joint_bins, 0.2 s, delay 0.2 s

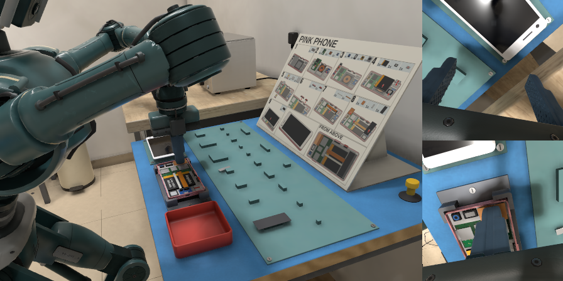R joints 113 22 -108 118 -75 73 2, 340 -39 31, 0 0 -100, 100 -2 0, 0. L joints 110 48 -99 121 -76 87 -78, 372 163 74, 1 0 -100, -50 87 -1, 85. Torso joints 264. Base. Camera 221 -735 376, 26 88 -40, 95 -31 -9

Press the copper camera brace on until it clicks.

129 128 129 128 130 129 128 1 128 128 128 128 128 128 128 198 128 128 128 128
